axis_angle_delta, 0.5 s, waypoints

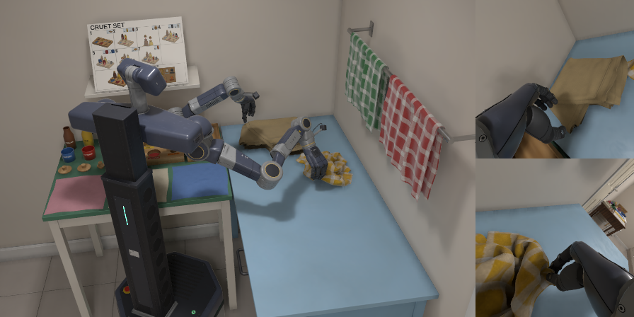R 382 -622 837, 4 0 -100, -57 -82 -2, 0, tips 17 37 125, 21 52 126, 8 51 126, -13 46 122, -27 49 109. L 535 -231 973, 0 -1 -100, -100 6 0, 49, tips 15 -15 124, 21 -78 125, 4 -78 126, -13 -79 122, -28 -80 109. Base. Camera -1299 -1030 2117, 74 35 -57, 40 -92 -4

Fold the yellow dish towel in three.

right position: -5.9 -1.7 1.0; rotation: -0.05 0.15 0.99 14.9; thumb: 0.3 4.0 -2.1; index: -0.2 -2.1 -1.1; middle: -0.3 -1.3 -0.7; ring: 0.0 0.1 0.0; little: 0.0 0.0 0.0
left position: 0.0 0.0 0.0; thumb: 0.0 0.0 0.0; index: 0.0 0.0 0.0; middle: 0.0 0.0 -0.1; ring: 0.0 0.0 0.0; little: 0.0 0.0 0.0
base: 0.0 0.0 0.0
